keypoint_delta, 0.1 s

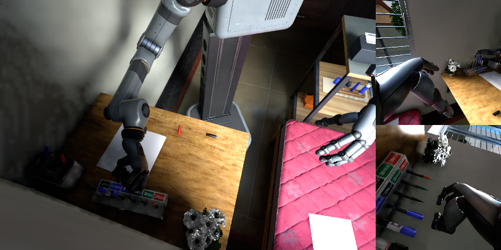R -197 569 136, -60 38 -70, 74 -6 -67, 9, tips 18 28 108, 26 64 109, 6 44 74, -13 40 66. L 357 488 245, -63 77 7, 33 18 92, 96, tips 17 13 122, 29 -106 123, 6 -107 125, -18 -107 121. Base. Camera 754, -1 86 51, 100 1 0

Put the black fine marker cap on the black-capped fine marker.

R506496514510515497522521497t500500500i500500500m500500499r500500500 L500500500500500501500500501 B500500500
